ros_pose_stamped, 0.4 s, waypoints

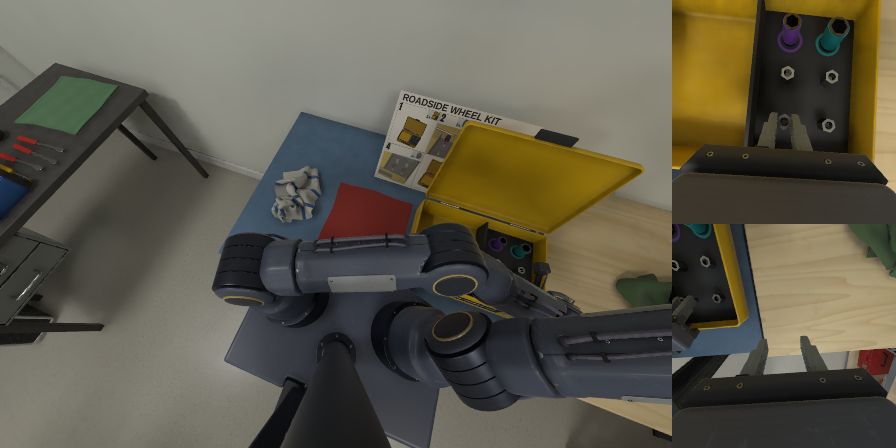R 233 -613 213, 0 0 -100, 0 -100 0, 46. L 293 -386 76, 45 0 -89, 0 -100 0, 18. Base. Head 21 67. Camera 26 17 786, 37 14 -92, 35 -94 0
right_pose: {position: {x: 0.2328, y: -0.6131, z: 0.2128}, orientation: {x: 1.000, y: 0.001, z: -0.001, w: 0.001}}
right_gripper: {position: 0.0463}
left_pose: {position: {x: 0.2925, y: -0.3856, z: 0.0760}, orientation: {x: -0.972, y: 0.000, z: -0.234, w: 0.001}}
left_gripper: {position: 0.0183}
base: {forward: 0.0000, left: 0.0000, turn_left: 0.000}
head: {pan: 0.359, tilt: 1.168}

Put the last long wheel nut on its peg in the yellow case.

right_pose: {position: {x: 0.2328, y: -0.6132, z: 0.2127}, orientation: {x: 1.000, y: 0.001, z: -0.001, w: 0.001}}
left_pose: {position: {x: 0.2933, y: -0.3853, z: 0.0677}, orientation: {x: -0.973, y: -0.001, z: -0.230, w: 0.000}}
left_gripper: {position: 0.0000}
base: {forward: 0.0000, left: 0.0001, turn_left: 0.000}
